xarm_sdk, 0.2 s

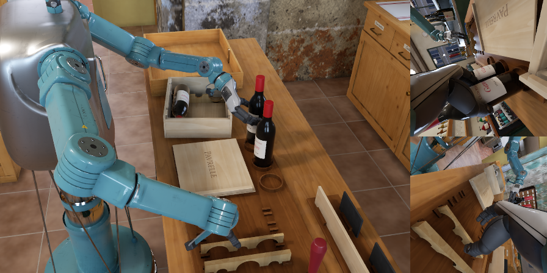R 385 -523 87, 40 -5 -91, 11 99 0, 63, tips 15 8 124, 21 86 125, 4 86 126. L 597 -132 137, 80 -31 -51, 37 93 1, 53, tips 18 -11 125, 20 -79 125, 3 -79 125. Base. Camera 117 -1172 924, 23 76 -61, 96 -28 0
right.set_servo_cartesian([384.7, -523.1, 87.1, -179.9, 23.9, 173.5])
right.set_gripper_position(557)
right.move_thumb(15.2, 8.1, 124.4)
right.move_index(20.9, 86.0, 125.4)
right.move_middle(4.0, 86.2, 125.6)
left.set_servo_cartesian([597.4, -132.4, 137.0, 178.6, 59.3, 156.9])
left.set_gripper_position(466)
left.move_thumb(17.5, -11.3, 124.8)
left.move_index(20.3, -79.4, 125.2)
left.move_middle(3.5, -78.5, 125.4)
base.move(0.0, 0.0, 0.0)

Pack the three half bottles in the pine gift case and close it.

right.set_servo_cartesian([384.3, -523.4, 87.4, -179.9, 24.0, 173.5])
right.set_gripper_position(561)
right.move_thumb(14.9, 7.8, 124.5)
right.move_index(20.9, 86.1, 125.4)
right.move_middle(4.1, 85.9, 125.1)
left.set_servo_cartesian([589.0, -134.9, 180.6, 170.7, 57.0, 148.2])
left.set_gripper_position(335)
left.move_thumb(18.0, -52.8, 113.4)
left.move_index(19.9, -51.1, 118.3)
left.move_middle(4.0, -63.1, 121.3)
base.move(-0.1, 0.0, 0.0)
